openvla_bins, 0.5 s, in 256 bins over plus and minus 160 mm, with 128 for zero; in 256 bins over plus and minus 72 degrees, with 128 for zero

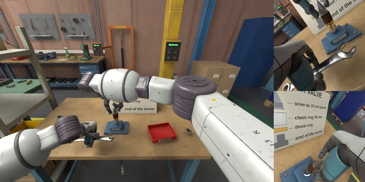R -141 122 694, -1 89 46, 86 -23 46, 21, tips 21 29 153, 23 87 154, 8 54 93. L -256 284 625, -5 87 48, 6 49 -87, 6, tips 26 -39 133, 27 -77 135, 9 -55 79. Base. Camera 595, 0 -88 -47

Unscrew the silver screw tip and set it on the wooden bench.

128 130 129 128 128 128 28 128 133 128 128 124 129 128 128 128 128 128 128 128 128 128 0 128 128 128 128 128 128 128 128 128 128 128 128
